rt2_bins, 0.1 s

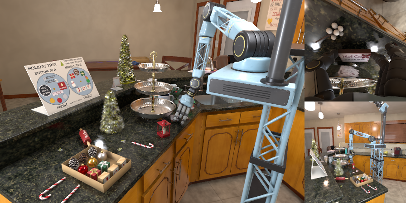R 515 -235 44, 33 22 -92, -45 89 6, 95, tips 0 -63 176, 30 94 176, 0 55 178, -30 103 174. Base. Camera -94 1044 681, 52 -78 -35, -83 -56 1

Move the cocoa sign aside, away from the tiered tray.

0 120 130 132 127 128 127 121 128 128 128 128 128 128 128 128 128 128 128 128 128 128 128
